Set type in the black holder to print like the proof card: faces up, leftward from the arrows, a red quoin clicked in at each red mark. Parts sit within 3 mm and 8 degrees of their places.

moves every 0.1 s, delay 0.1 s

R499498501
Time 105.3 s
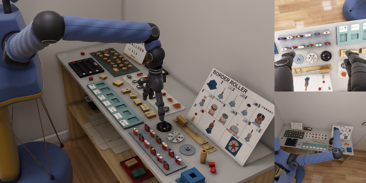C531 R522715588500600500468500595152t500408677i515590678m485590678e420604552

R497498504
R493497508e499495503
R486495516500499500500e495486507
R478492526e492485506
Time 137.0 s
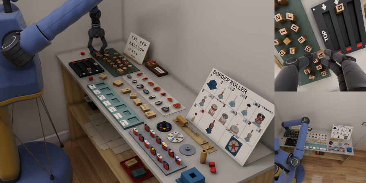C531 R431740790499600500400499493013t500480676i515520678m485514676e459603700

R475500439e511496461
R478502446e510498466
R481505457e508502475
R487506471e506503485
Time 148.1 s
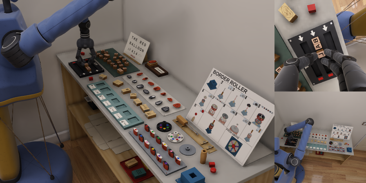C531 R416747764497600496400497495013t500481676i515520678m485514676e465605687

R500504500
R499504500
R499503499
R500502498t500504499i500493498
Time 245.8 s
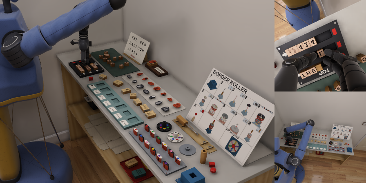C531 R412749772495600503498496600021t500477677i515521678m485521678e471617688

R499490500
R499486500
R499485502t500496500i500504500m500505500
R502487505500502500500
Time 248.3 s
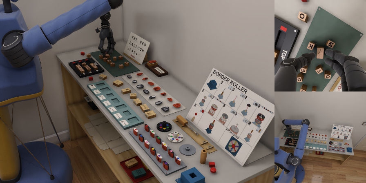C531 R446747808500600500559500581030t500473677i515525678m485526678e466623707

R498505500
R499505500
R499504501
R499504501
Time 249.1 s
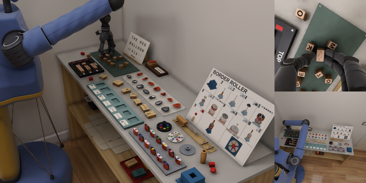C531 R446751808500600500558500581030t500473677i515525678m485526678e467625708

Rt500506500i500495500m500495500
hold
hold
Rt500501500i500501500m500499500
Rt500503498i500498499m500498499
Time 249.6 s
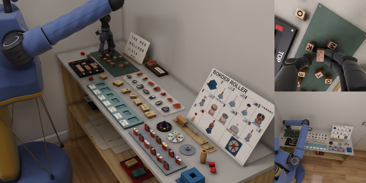C531 R446751808500600500558500581022t500477677i515522678m485522678e467625708

Rt500506497i500496498m500496498
Rt500508497i500494498m500495498
hold
hold
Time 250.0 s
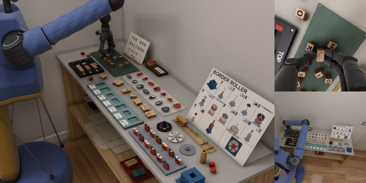C531 R446751808500600500558500581020t500479676i515522677m485521677e467626708

Rt500506498
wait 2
R499493500
R499486500
R499480500e496488497
R498479500500499500500
R496484499500496500500
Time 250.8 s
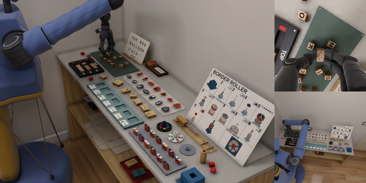C531 R446747807500600500558500581020t500479676i515522677m485521677e466623707

R493491496500490500500
R487494491500480500500
R481494487500471500500e495485495
R475495483499463500500e493481494
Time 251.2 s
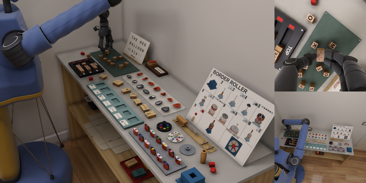C531 R444742806500600501545499589020t500479676i515522677m485521677e465618705

R471496481499457500500e492480494
R469497480499453501500e493482494
R470498480500453501500e492482494
R470499479500453501500e492483495
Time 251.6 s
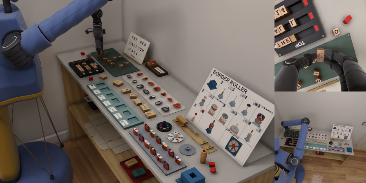C531 R431740797500600500479500598020t500479676i515522677m485521677e460607702

R470499479499454501500e491484496
R470499480499454501500e491485498
R470499481500454501500e491485498
R470499480500453502500e491485498
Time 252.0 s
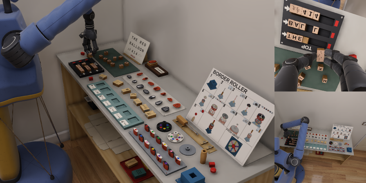C531 R419741788499600500423499563020t500479676i515522677m485521677e456600701

R469499480500453502500e490486499
R469500480500454501500e489487500
R470500481500454501500e489488502
R472502483500458501500e491491503
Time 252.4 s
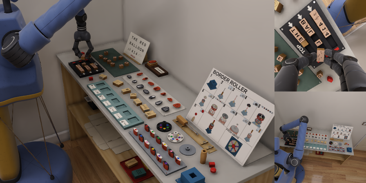C531 R406741780498600499400498501020t500479676i515522677m485521677e451593701

R476503485500464501500e493494503
R482505488500473501500e497498503
R489506493500483501500
R494509497500492501500
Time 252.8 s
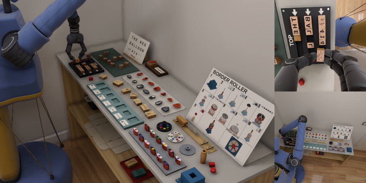C531 R398743774498600499411498455020t500479676i515522677m485521677e449591703

R497513499
R498509500
R499503501
hold
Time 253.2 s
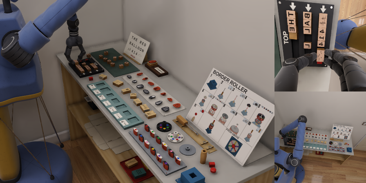C531 R397747773497600499413497451020t500479676i515522677m485521677e450594704

hold
R499499501500500499500
R499499500499500498500
R499500499498500498500
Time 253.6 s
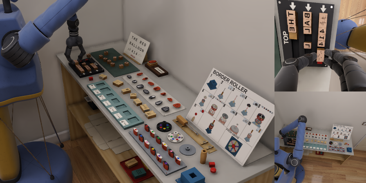C531 R397747773498600499413498451020t500479676i515522677m485521677e449593705

R500501498
R500503498
R500504499
R500504500
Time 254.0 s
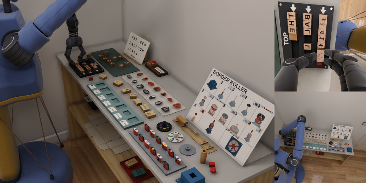C531 R397748773499600497413498451020t500479676i515522677m485521677e449594706

R500504499
R499504498t500505499
R500503499t500502499i500498499m500498499
Rt500499500i500501500m500501500
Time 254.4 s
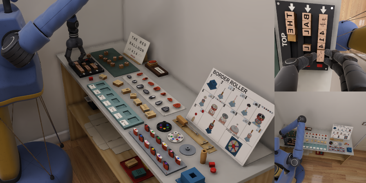C531 R397750772499600497413498451020t500479676i515521677m485522677e450595707

Rt500498500i500502500m500502500
hold
hold
hold
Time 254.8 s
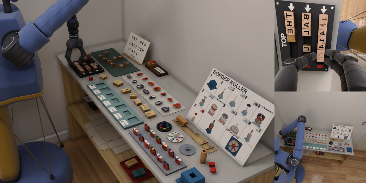C531 R398750772499600497413498451024t500477676i515523678m485523678e450595707

R498495500t500499500
R498490500t500498500e496492495
R499484500
R500482500
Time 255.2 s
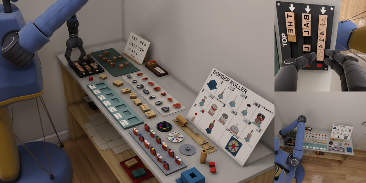C531 R397748772499600497413498451025t500476676i515523677m485523677e449594706

R502486496500502499500
R506491490500504499500
R514493480500508500500
R522494469501513500500e516497459
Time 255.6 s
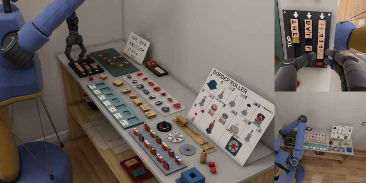C531 R399743770500600497411499454026t500475676i515523677m485523677e448590701

R529497459501516499500e519498449
R533499452501518499500e520501443
R534501451500520500500e520504439
R534502451500520500500e517505439
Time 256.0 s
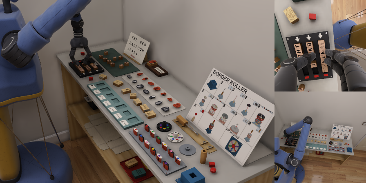C531 R411742754500600499404500474026t500475676i515523677m485523677e456589681

R531504456500518499500e514508444
R526506462500515499500e511509453
R518507473500511499500
R512508483500507499500
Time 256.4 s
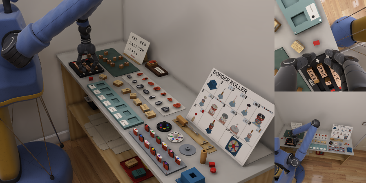C531 R424744735499600501400499500026t500475676i515523677m485523677e462592657

R505509493499504499500
R501509499
R499506501
hold
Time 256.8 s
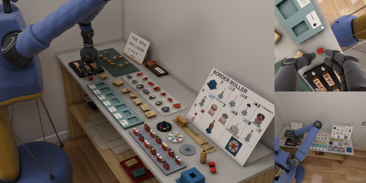C531 R427748730500600500400500507026t500475676i515523677m485523677e464595653

hold
hold
hold
R499501501
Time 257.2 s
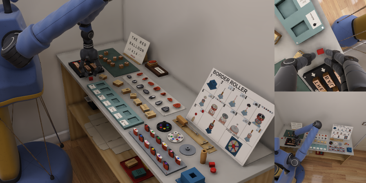C531 R427748730500600500400500507026t500475676i515523677m485523677e464596653

R499503500
R499504500
R499504500
R499505501
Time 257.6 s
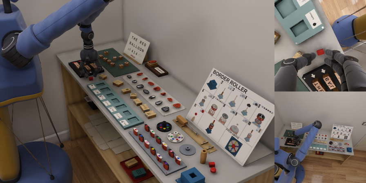C531 R427750730500600500400500507026t500475676i515523677m485523677e465597654

R499505501
R499505500
R499504500e503504500
Re502502499
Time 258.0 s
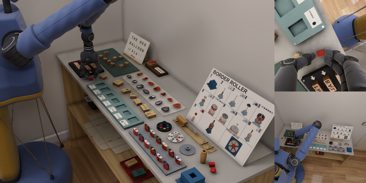C531 R428753730500600500400500507026t500475676i515523677m485523677e466599655

R499500501
hold
Rt500504500i500496500m500496500
hold
Rt500504501i500496501m500496501
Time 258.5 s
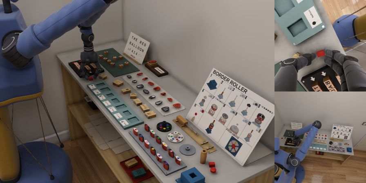C531 R428753730500600500400500507023t500476676i515522677m485522678e467599656

Rt500504500i500496500m500496500
Rt500502499i500499500m500500499
Rt500504498i500497499m500498499
Rt500506497i500495498m500498499
